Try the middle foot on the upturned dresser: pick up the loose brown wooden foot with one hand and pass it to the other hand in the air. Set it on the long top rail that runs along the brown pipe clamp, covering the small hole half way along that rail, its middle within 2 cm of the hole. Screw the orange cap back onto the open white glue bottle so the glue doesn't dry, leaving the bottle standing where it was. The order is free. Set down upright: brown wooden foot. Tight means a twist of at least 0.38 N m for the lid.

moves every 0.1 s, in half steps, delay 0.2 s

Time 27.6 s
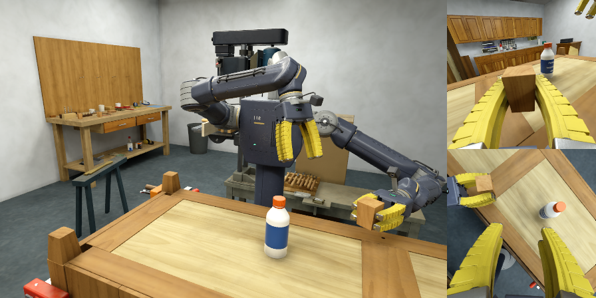C516 R551560432514591461406500467070e472526500 L594592410420500440440500580040e700602508

L555518528500486500500e523518563
L553538525500486500500e514538566
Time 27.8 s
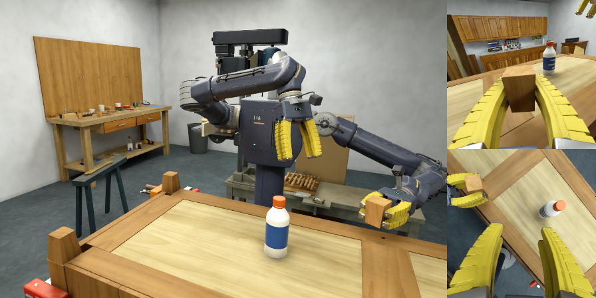C516 R551560432514591462406500466070e472526500 L599592413422500437437500578040e703599511

L537552515e509528547
L518560506500496500500e507504520
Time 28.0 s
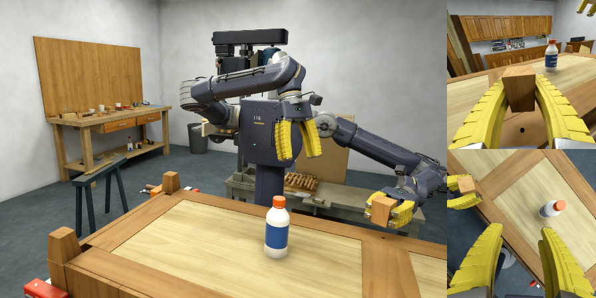C516 R551560432514591462406500466070e472526500 L606596417426500432432500574040e707602521

L504550500
L500532500
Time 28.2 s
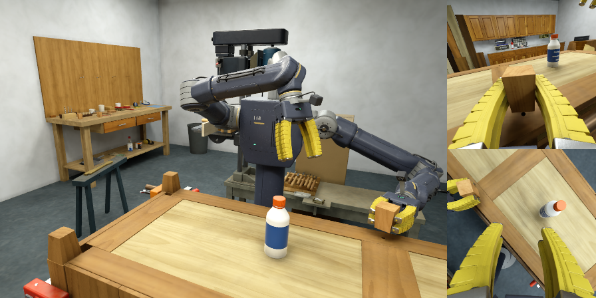C516 R551560432514591462406500466070e472526500 L608600417427500431431500573040e707603523

L500516500
hold
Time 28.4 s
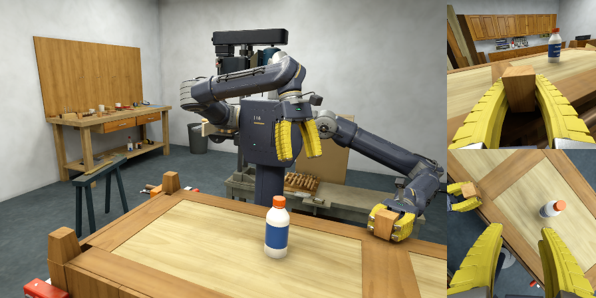C516 R551560432514591462406500466070e473525500 L608605417428500431431500572040e708602523

hold
hold
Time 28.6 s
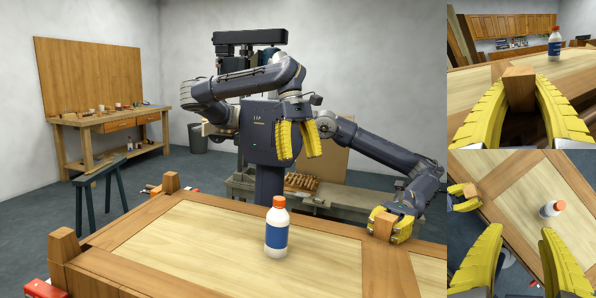C516 R551560432514591462406500466070e473525500 L608606418428500431431500572040e708601523

L501502498500500500537
hold
hold
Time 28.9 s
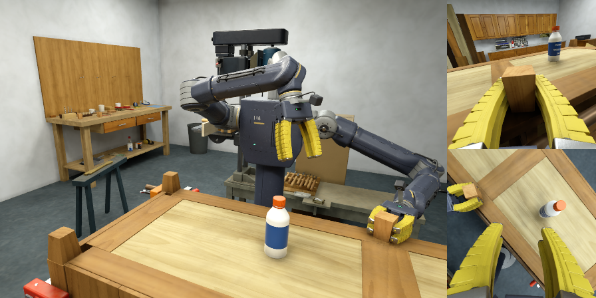C516 R551560432514591462406500466070e473525500 L608606417428500431431500572040e708600522

hold
hold
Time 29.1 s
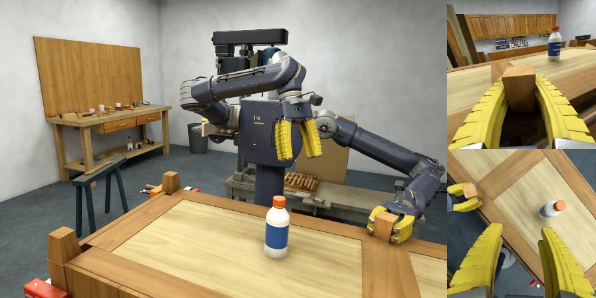C516 R551560432514591462406500466070e473525500 L608606417427500431431500573040e708600522

hold
hold
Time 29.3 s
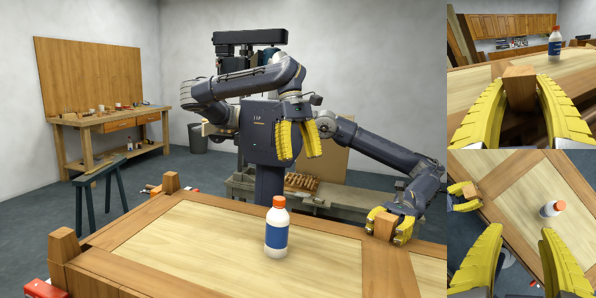C516 R551560432514591462406500466070e473525500 L608607417428500431431500572066e708600522

hold
hold
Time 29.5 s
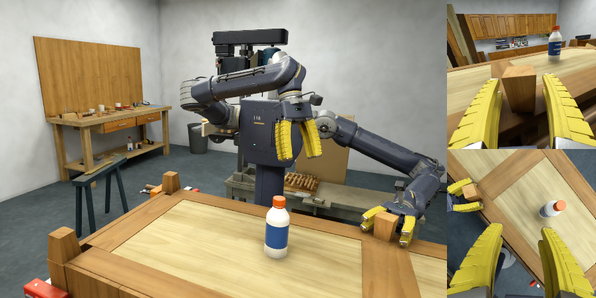C516 R551560432514591462406500466070e473525500 L608606417428500431431500572078e708600522

L507496509
L518494517
L527492525
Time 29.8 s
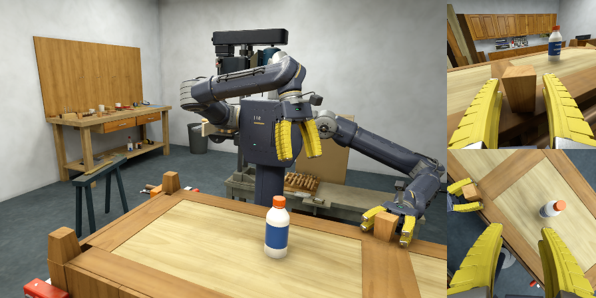C516 R551560432514591462406500466070e473525500 L608606417428500431431500572078e708600522

L531490530e527448525
L534488532e524458533
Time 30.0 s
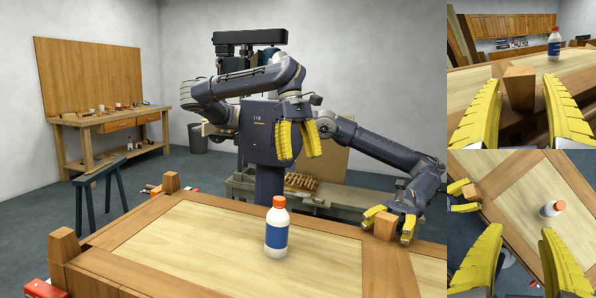C516 R551560432514591462406500466070e473525500 L611606420428500431431500572078e712594525

L534488532e522464537
L533488534e520468540
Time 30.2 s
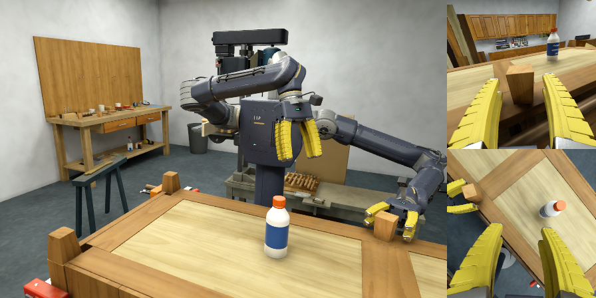C516 R551560432514591462406500466070e473526500 L613605422428500431431500572078e713591526

L533488534e518474544
L533490534e516476544
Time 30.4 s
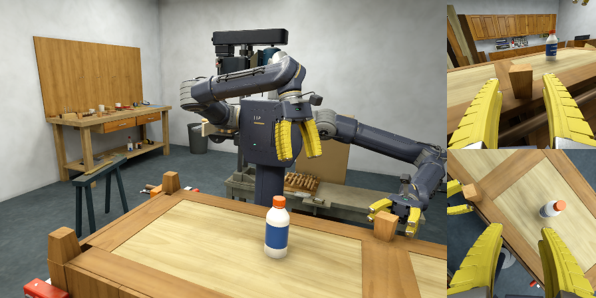C516 R551560432514591462406500466070e473526500 L618603426428500431431500572078e716586533

L533490531e514480543
L530490527e511482539
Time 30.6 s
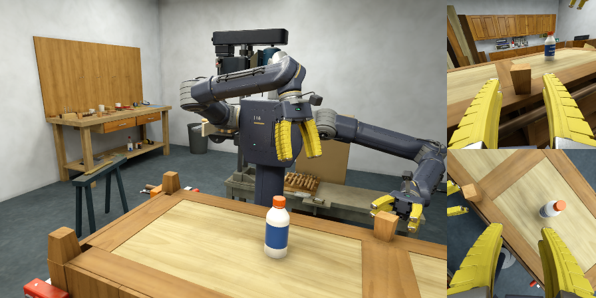C516 R551560432514591462406500466070e473526500 L621602430428500431431500572078e718583537

L523492521
L511496509
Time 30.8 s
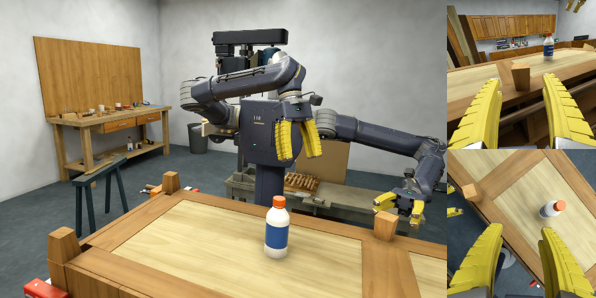C516 R551560432514591462406500466070e473526500 L625601433428500431431500572078e719581542

hold
hold
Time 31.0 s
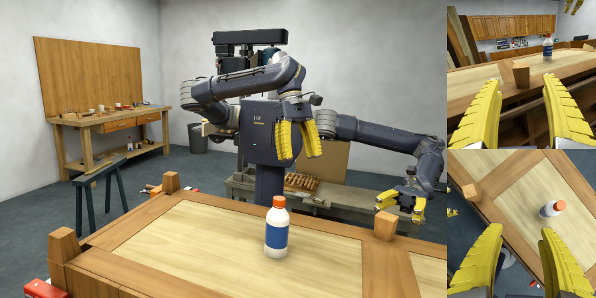C516 R551560432514591462406500466070e473525500 L627600435428500431431500572078e720580544

hold
hold
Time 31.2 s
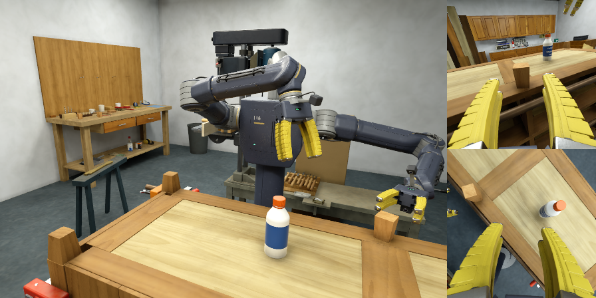C516 R551560432514591462406500466070e473525500 L627600435427500431431500573078e720580543

hold
hold
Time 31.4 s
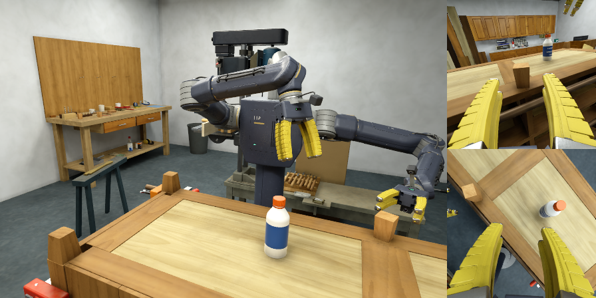C516 R551560432514591462406500466070e473525500 L627600435427500431431500573078e720580543

hold
hold
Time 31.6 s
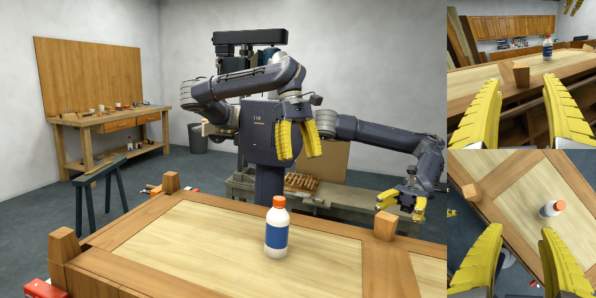C516 R551560432514591462406500466070e473525500 L627600435428500431431500572078e720580543

hold
hold
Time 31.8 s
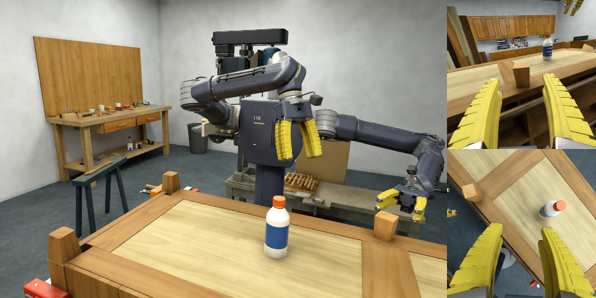C516 R551560432514591462406500466070e473525500 L627600435428500431431500572078e720580543

done
